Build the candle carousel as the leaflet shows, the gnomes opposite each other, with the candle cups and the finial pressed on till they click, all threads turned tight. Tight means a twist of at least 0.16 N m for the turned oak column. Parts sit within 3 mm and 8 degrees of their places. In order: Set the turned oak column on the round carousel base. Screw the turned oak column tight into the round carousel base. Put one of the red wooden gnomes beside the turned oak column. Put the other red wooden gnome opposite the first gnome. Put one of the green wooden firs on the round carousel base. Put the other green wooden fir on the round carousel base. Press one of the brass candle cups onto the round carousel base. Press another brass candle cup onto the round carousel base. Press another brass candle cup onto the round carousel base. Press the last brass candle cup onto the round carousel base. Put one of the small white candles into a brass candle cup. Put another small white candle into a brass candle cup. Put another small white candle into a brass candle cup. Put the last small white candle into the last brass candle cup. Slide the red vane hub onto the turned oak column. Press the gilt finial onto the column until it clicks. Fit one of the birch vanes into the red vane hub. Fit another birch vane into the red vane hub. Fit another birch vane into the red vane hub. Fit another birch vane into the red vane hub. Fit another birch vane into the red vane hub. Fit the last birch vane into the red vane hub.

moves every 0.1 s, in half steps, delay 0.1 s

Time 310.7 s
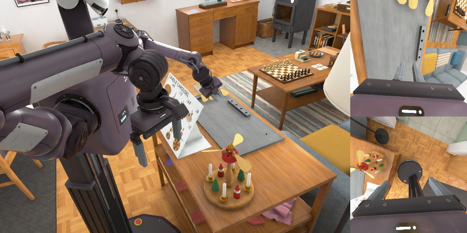C535 R484606366500600500433500426110e434533308 L546679545546585527578447534021e447592547

L478526599
L476528599502502498500
L473528597
L476526599500502500500e506500501
L478526599e515502501
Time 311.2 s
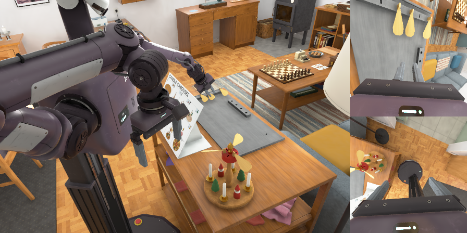C535 R485606366500600500433500426110e434533308 L540688574547585526578447532021e441592547

L475528597e523502501
L476528599
L479522586502502498500
L483516567
L486512552e549488500
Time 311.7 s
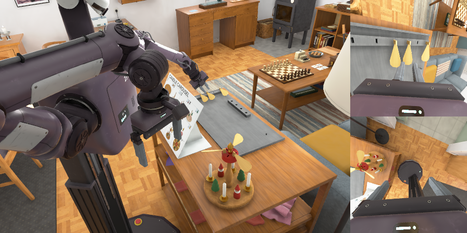C535 R485606366500600500433500426110e434533308 L534696600547584525579447531021e449592547

L488508550e571474497
L487508546
L490508531
L494506511
hold
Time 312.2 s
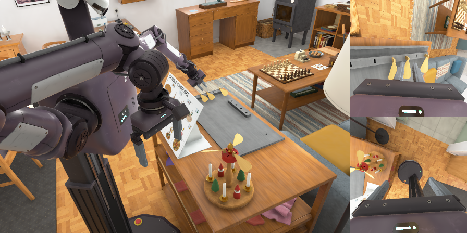C535 R485606366500600500433500426110e434533308 L532699612547584525579447531021e466589546

hold
hold
hold
L498496498
L499494496
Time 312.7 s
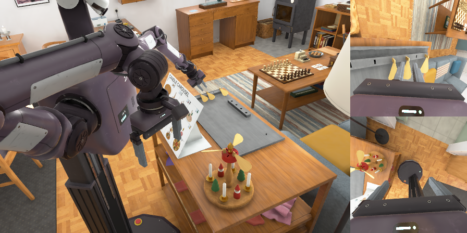C535 R484606366500600500433500426110e434533308 L532699612548584526579446531021e467589546

L499494494
hold
L497496495
hold
hold
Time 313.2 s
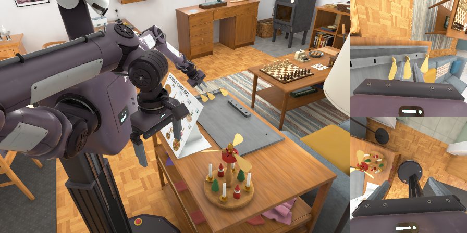C535 R485606366500600500433500426110e434533308 L532699611547584526579446531021e466589546

L507510503500502500500
L516526507
L521534504
L519536504500502500500
L515530503
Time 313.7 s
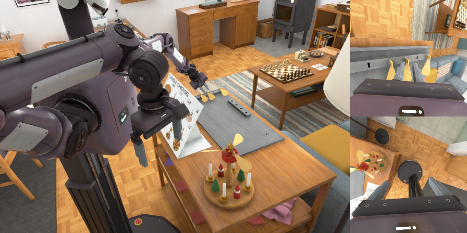C535 R485606366500600500433500426110e434533308 L536705613547584525579447530021e477595542

L506520501500500500500
L500508502
hold
hold
L498498498500500500497
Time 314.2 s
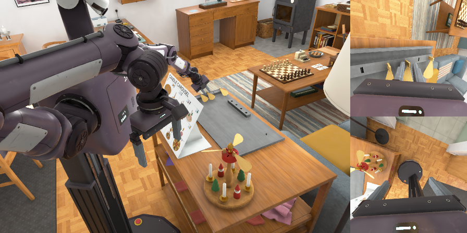C535 R484606366500600500433500426110e433533308 L538709614548584524579447529021e480607538

hold
hold
L498498498500500500496
L498498498500500500497
hold
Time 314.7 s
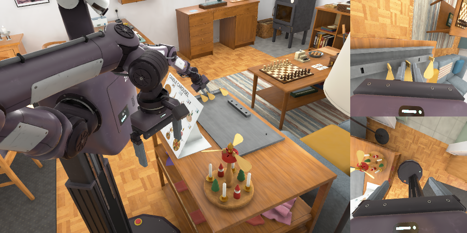C535 R485606366500600500433500426110e434533308 L538710614547585524580447530015e479608538

L500496498502500500497
hold
L497496496500500500497
hold
hold
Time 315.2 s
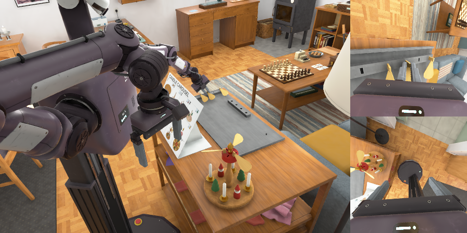C535 R485606366500600500433500426110e434533308 L538710614547585524580447529011e480608538

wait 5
L497488496
L497480496
L497470496e493456516
L495466497
L497476496
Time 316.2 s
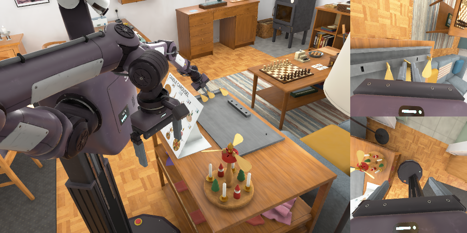C535 R485606366500600500433500426110e433533308 L538706614547585524580447530011e479601540

L497490496
hold
hold
hold
hold
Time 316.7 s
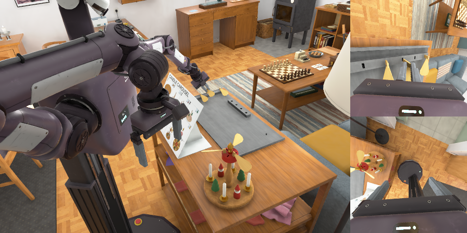C535 R485606366500600500433500426110e434533308 L538704614547585524580447529011e478597542

L498484498
L497472496500502500500
L496456491500506502500
L496444478501510506500
Re503496504 L495436448500516508500e417458521
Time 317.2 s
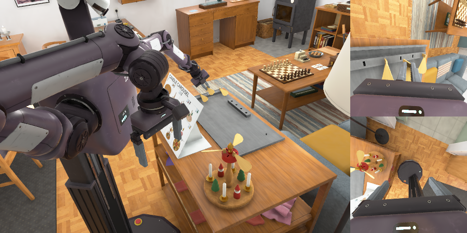C535 R485606366500600500433500426110e433533308 L538698613547585524581448528011e473591544

L498436421500522510500
L498436402502526512500
L501452396502524510500
L501470396502520510500
L501476396502520508500
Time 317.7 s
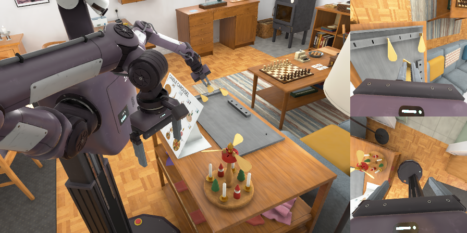C535 R484606366500600500433500426110e433533308 L537684592543589516589455511011e452581548

L499478396502522508500e471490498
L497476396502522510500e477498499
L497474396504520509500
L497476396504520507500
L496478395504520507500
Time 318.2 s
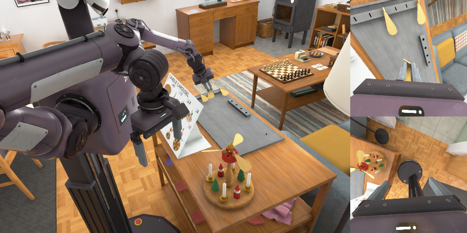C535 R485605366500600500433500426110e434533308 L537677564538592511592463491011e444578547

L499476396504520509500
L499476396506520509500
L497476396506520507500
L495474397506522507500e527514503
L495474399506522507500
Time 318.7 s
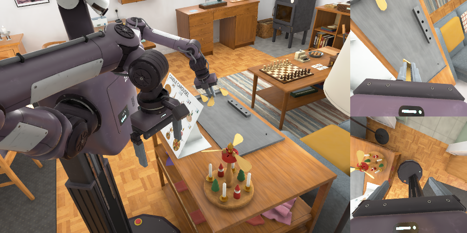C535 R485606366500600500433500426110e434533308 L537671535533594509591471471011e447577547

L499474398506520507500
L497476396506520507500
L497476396508520507500
L498478402508520507500
L498482433505514503500
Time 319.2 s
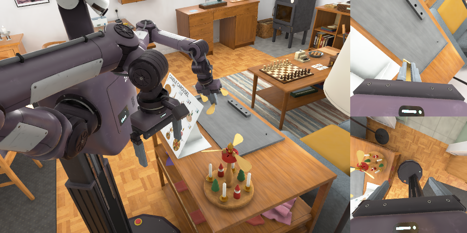C535 R485606366500600500433500426110e434533309 L536664506529595509585479452011e461582547

L498488462502506502500
L496492472
L497494474500502500500
L497494476500504502500
L499492474500504502500
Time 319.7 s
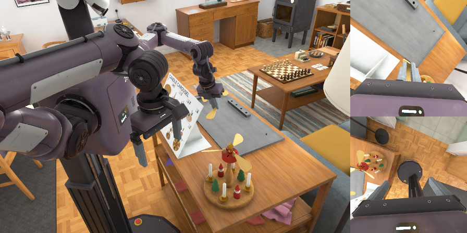C535 R484606366500600500433500426110e433533308 L536661494527596509582482445011e473585544

Re502498502 L498492470500504502500e531498490
Re502498502 L497492468e534486487
Re503498504 L500486451502502500500e554472476
L497482429e576460462
L498476413e589450447
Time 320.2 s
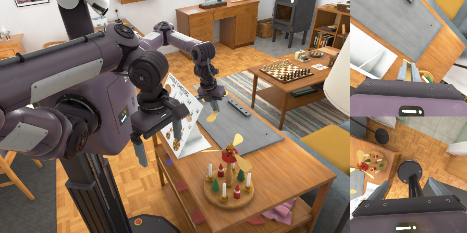C535 R485606366500600500433499426110e433533309 L536659485526596509580483442011e482583541

L498476402e592436430
L497476396e588426412
L497472398e573416401
L497472398e557412392
L497474398e544422389
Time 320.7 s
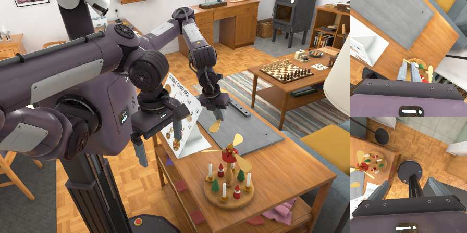C535 R485606366500600500433500426110e433533309 L536653458527596510580484442011e506564520

L495474399e532434387
L497474398e522448391
L499478398e512456391
L497484398e509470394
L497502409e511496406
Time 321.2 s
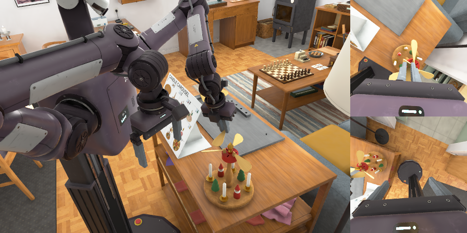C535 R485606365500600500433500426110e433533309 L536646430526596510580484443011e514546488

L497530425
L498544451
L499544478
L499530496
L498512502
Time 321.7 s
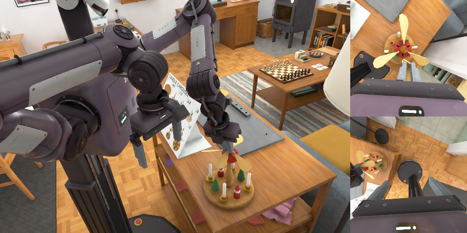C535 R485606365500600500433500426110e433533309 L536654411526596510580484442011e517550469

hold
hold
hold
hold
hold
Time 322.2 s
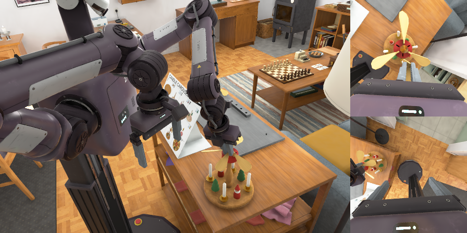C535 R484606365500600500433500426110e433533308 L536655411526596509580483442011e518551468

L499500506
L500502508
hold
hold
hold
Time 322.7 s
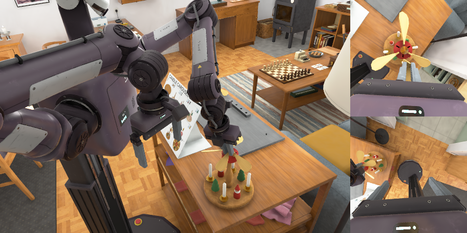C535 R484606365500600500433500426110e433533308 L536656412526596509580483442011e518551469

L501500506502498500500
L502502512506496499500
L503504514508496500500
L505508513506496501500
L504510511504498501500
L502510508
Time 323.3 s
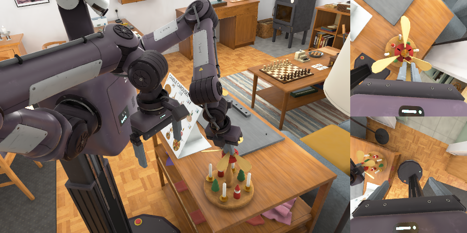C535 R484606365500600500433500426110e433533308 L537657414526595515582486444011e518552467

L499510504
L498508502
L498506500
L498504500500500498500
L498502502494502489500
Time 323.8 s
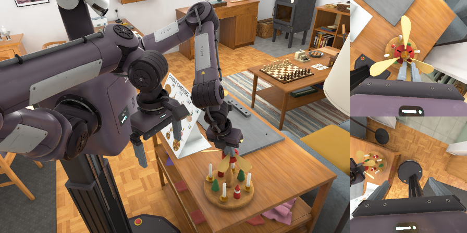C535 R484606365500600500433500426110e433533308 L538660415525595516582487444011e519553466

L496500503486504482500
L493498506479506478500e497490535
L491498508475508477500
L491498508473508477500
L493500508472506481500
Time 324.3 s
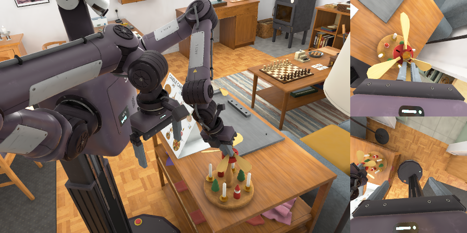C535 R484606365500600500433500426110e433533308 L537660415541591500575466444011e519552473

L497502507475504489500
L497502507482502493500
hold
L498500500498500498500
L498500500
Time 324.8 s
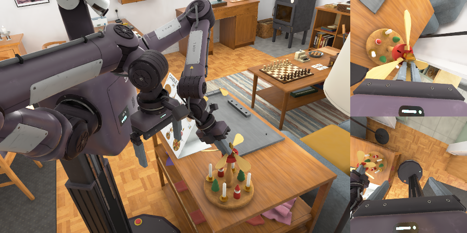C535 R485606366500600500433500426110e433533308 L536661417550585482569448450011e519554485

hold
hold
L498504502498500500500
L498510502496500503500
L499512504
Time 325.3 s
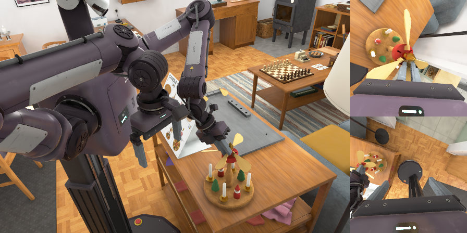C535 R484606365500600500433500426110e433533309 L536661417550584481569448450011e519555485

L498512502e508520507
hold
hold
hold
hold
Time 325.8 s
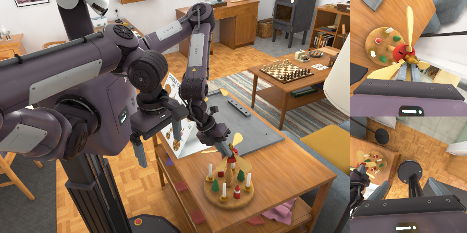C535 R484606365500600500433500426110e433533308 L537663417550585480570448451010e520558487

L499502504500500500508
hold
hold
hold
hold
hold
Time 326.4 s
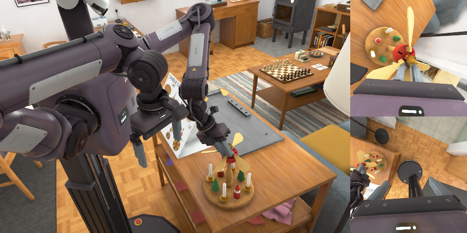C535 R484606365500600500433500426110e433533308 L537663417550584480570448451018e520558487

L493494506
L483480508
L475460509
L469444517
L483440526
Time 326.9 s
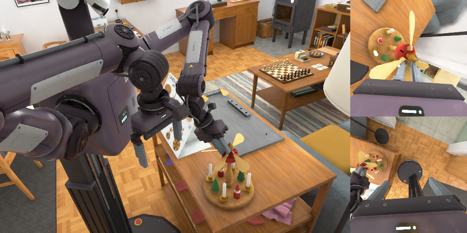C535 R485606365500600500433500426110e433533308 L534659418549585480570448451018e518555489

L512448538e464476565
L534460546e466502581
L546472546e473530585
L545482538
L534490528
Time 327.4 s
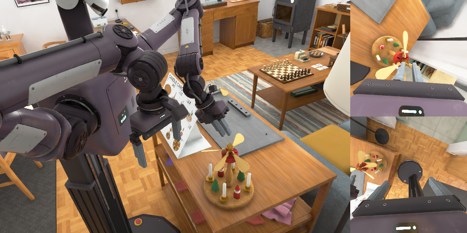C535 R484606365500600500433500426110e433533308 L538646428549585480570448451018e510553507

L517494515
L505496505
hold
hold
hold
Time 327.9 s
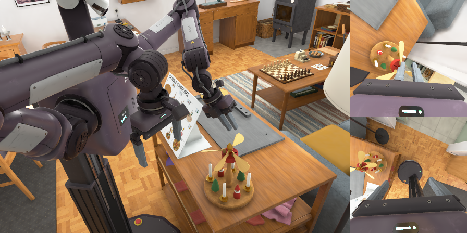C535 R484606365500600500433500426110e433533308 L543645432549585480570448451018e507555513

hold
hold
hold
L496498499
hold
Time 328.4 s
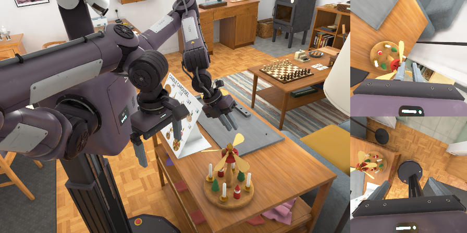C535 R485606366500600500433500426110e433533308 L544645432550585481570448451018e507555513

hold
hold
B498503500
B492512500
B483524500
B475535500
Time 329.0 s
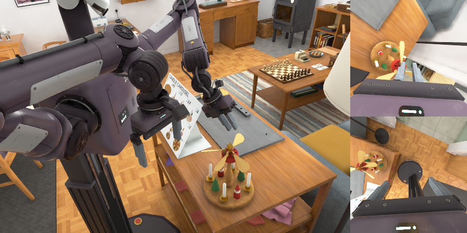C535 R484606366499600500433500426110e432533311 L543645433549585481570448451018e506555516

B471542500
B469546500
B469545500
B473539500
B479530500
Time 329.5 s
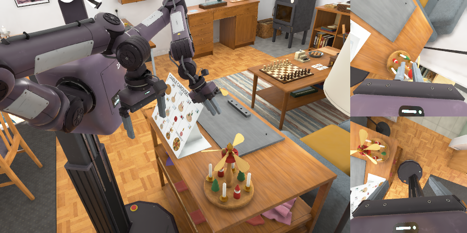C535 R472605395500600499433499426110e422533337 L531645461550584480570448451018e495555541

B487518500
B495506500
hold
hold
hold
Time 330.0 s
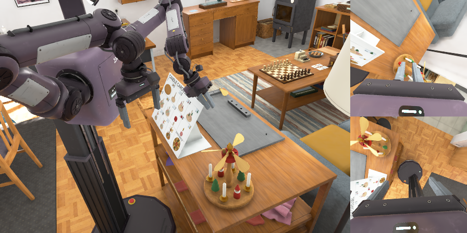C535 R469606404500600500433500426110e417533346 L528645470550585480570448451018e492555550

hold
hold
hold
hold
hold
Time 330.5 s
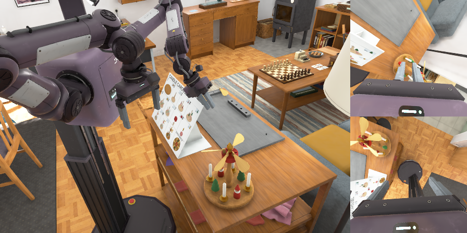C535 R468605404500600500433500426110e417533346 L527645470550585480570448451018e491555551

hold
L501486516500496500500
L504478538500492500500
L507494564500488500500e469538559
L512514587498484500500e459570576
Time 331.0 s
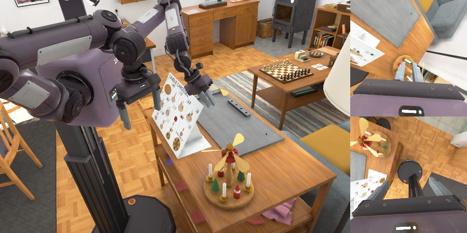C535 R469606403500600500433500426110e417533346 L529643474550585482571448453018e488556555

L516530599500482500500e449578578
L518536598500482500500e441572568
L518540598500482500500e433568559
L516538597500482498500
L514536597500480498500
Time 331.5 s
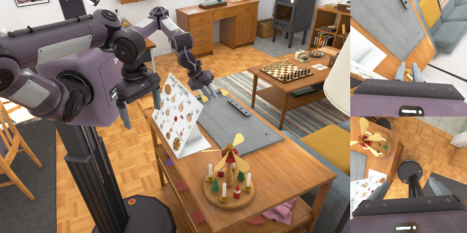C535 R469606404500600500433500426110e417533346 L534651500552585490578448466018e473576575

L514536597500480500500
L516538597500482500500
L518538596500482500500
L516538599500482500500
L516536597500482498500
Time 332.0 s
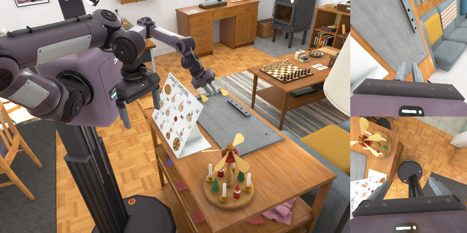C535 R469606404500600500433500426110e417533347 L539662527553585499583448481018e453587583

L516536597500482498500
L516536597500482500500
L514536595500482500500
L516536595502480498500
L516536595502480498500
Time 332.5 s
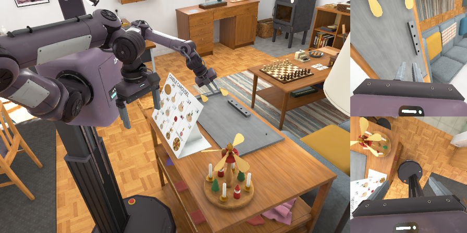C535 R469606404500600500433500426110e417533347 L544673555553585507585448496018e444590585

L514536595500482500500
L514536595500482500500
L516536597500482498500
L516534597500482498500
L514534595500482500500
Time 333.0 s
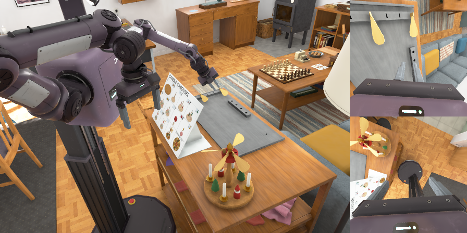C535 R469606404500600500433500426110e417533346 L549684583551584517584447511018e448588584

L514536595500482500500
L514534595500482498500
Re502498500 L514532587502482498500e555514480
L512528577502484500500
L504524558500488500500
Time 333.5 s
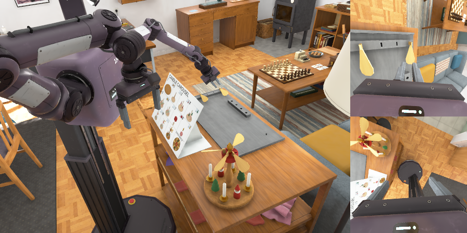C535 R469606404500600500433500426110e417533346 L554694610548584525581446525018e462589581

L506512540500492498500
L500506520
hold
hold
hold
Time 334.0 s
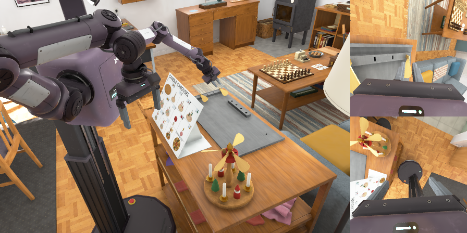C535 R469606404500600500433500426110e417533346 L555699620546584528579447531018e468592578

hold
hold
hold
L498496498
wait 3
L505512505498502500500
L513530512496504499500
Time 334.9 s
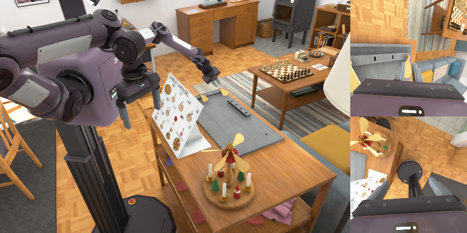C535 R469606404500600500433500426110e417533346 L555698619546584528579446531018e468592578

L517540513
L519538512
L516528507
L509516504500500500500
L500504502
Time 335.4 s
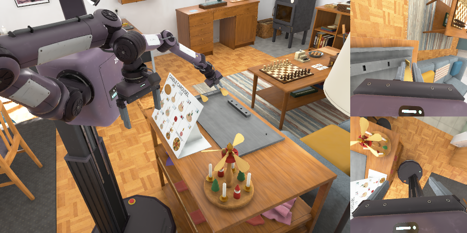C535 R469606404500600500433500426110e417533346 L561708623547585525579447530018e478603570

L498498498
L498498498500500500497
L498498498500500500496
hold
hold
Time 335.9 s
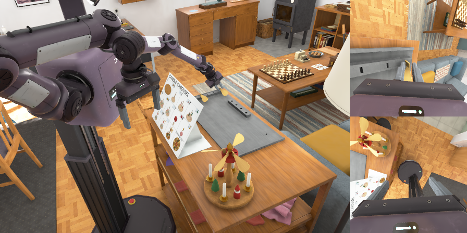C535 R469606404500600500433500426110e417533346 L561709623547585525579447531018e479605568

hold
L498496498500500500497
hold
L497496496502500500497
hold
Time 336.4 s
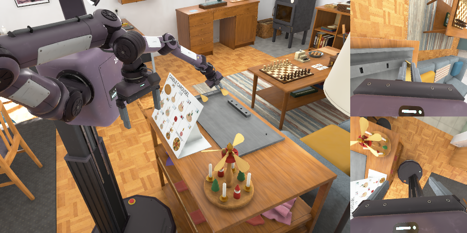C535 R469606404500600500433500426110e417533346 L561709624547585525579448531012e479605568

hold
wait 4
L497494496
hold
hold
L497488496
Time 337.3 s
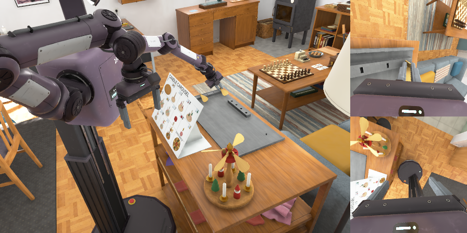C535 R469606404500600500433500426110e417533346 L561709623547585526579447530011e479604569

L497482496
L497472496
L497466496
L496476499
hold
